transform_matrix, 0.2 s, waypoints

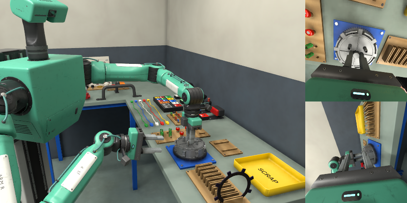R 535 5 147, 85 50 -16, -14 -8 -99, 40. L 634 192 80, 0 0 -100, 52 -85 0, 21. Base. Camera 714 -750 585, -25 91 -33, 97 26 0
right matrix: 0.509 -0.139 0.849 0.535 -0.861 -0.084 0.502 0.005 0.002 -0.987 -0.162 0.147; gripper: 0.040
left matrix: 0.853 0.522 -0.005 0.634 0.522 -0.853 -0.004 0.192 -0.006 0.001 -1.000 0.080; gripper: 0.021
base: 0.000 0.000 0.000

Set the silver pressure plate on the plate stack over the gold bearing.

right matrix: 0.509 -0.138 0.850 0.534 -0.861 -0.084 0.502 0.005 0.002 -0.987 -0.162 0.147
left matrix: 0.853 0.522 -0.004 0.634 0.522 -0.853 -0.004 0.192 -0.005 0.001 -1.000 0.080; gripper: 0.036
